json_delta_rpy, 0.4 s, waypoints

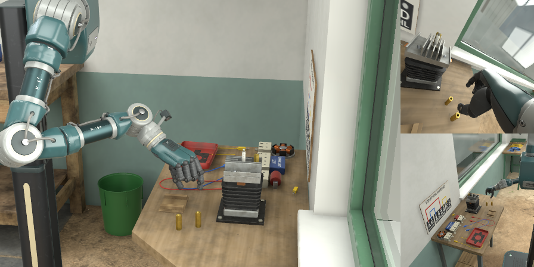R 394 -227 128, 24 -4 -97, 84 -49 23, 30, tips 16 15 125, 15 78 126, 7 43 74, -10 40 66, -21 39 60. Base. Camera 474 -1678 829, -3 93 -36, 100 4 0

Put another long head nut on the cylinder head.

{"arm": {"position": {"x": -28.4, "y": -14.1, "z": -59.1}, "rotation": {"roll": 1.9, "pitch": 13.8, "yaw": 2.5}, "thumb": {"thumb_x": -0.6, "thumb_y": -0.6, "thumb_z": 0.2}, "middle": {"middle_x": 0.0, "middle_y": 0.0, "middle_z": 0.1}, "ring": {"ring_x": -0.1, "ring_y": 0.1, "ring_z": 0.0}, "little": {"little_x": 0.2, "little_y": 0.4, "little_z": -0.2}}}
